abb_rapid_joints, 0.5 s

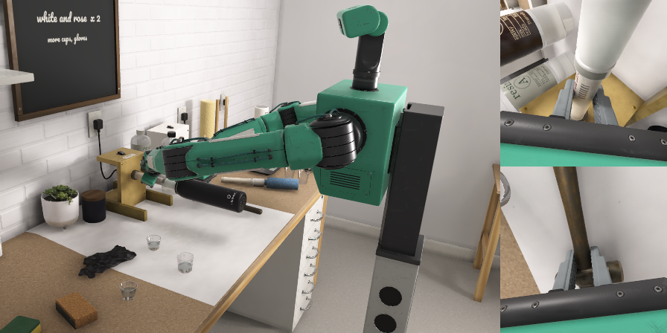R joints 71 32 -95 73 79 -71 44, 671 -224 32, -1 0 -100, 3 100 0, 20. L joints 75 13 -99 59 90 -23 52, 809 -49 132, 48 -59 -65, 3 75 -66, 25. Torso joints 765. Base. Camera -154 1353 796, 35 -88 -33, -92 -39 7
T_ROB_R: MoveAbsJ [70.9,32.2,-95.0,72.6,78.7,-71.2,44.5], vmax, fine, tool0;
T_ROB_R: g_MoveTo 20.0;
T_ROB_L: MoveAbsJ [75.5,13.1,-98.7,58.7,89.8,-22.7,52.3], vmax, fine, tool0;
T_ROB_L: g_MoveTo 25.3;
Set_torso [764.9];
Set_base [0.0,0.0,0.0];

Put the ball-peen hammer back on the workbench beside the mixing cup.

T_ROB_R: MoveAbsJ [69.8,31.7,-94.9,71.5,78.2,-70.3,44.1], vmax, fine, tool0;
T_ROB_R: g_MoveTo 0.0;
T_ROB_L: MoveAbsJ [75.4,13.0,-98.7,58.5,90.0,-23.0,52.0], vmax, fine, tool0;
T_ROB_L: g_MoveTo 0.0;
Set_base [-0.1,0.0,0.0];
